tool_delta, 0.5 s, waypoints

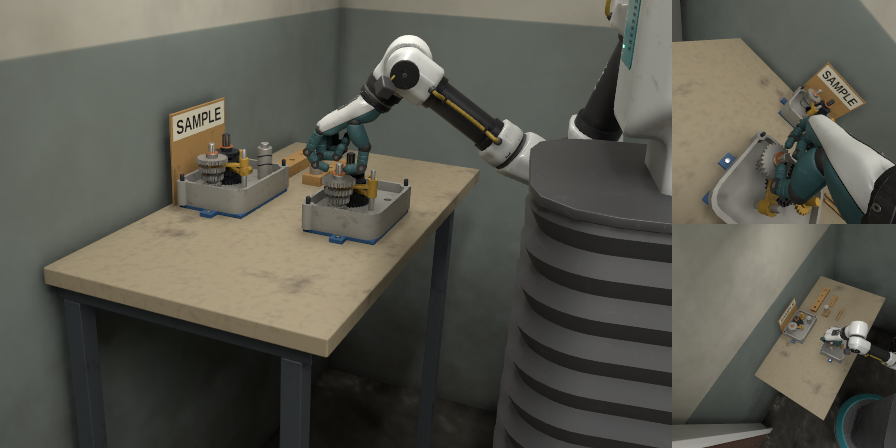R 15 366 1180, 0 100 0, -97 0 22, 14, tips 17 27 106, 17 67 108, 7 43 74, -10 40 66, -22 39 59. Base. Camera 1261, 1 36 93, 100 -4 0

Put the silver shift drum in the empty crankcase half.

R500501461501500500501t500499500m500500501r500500500l500500500 B500500500
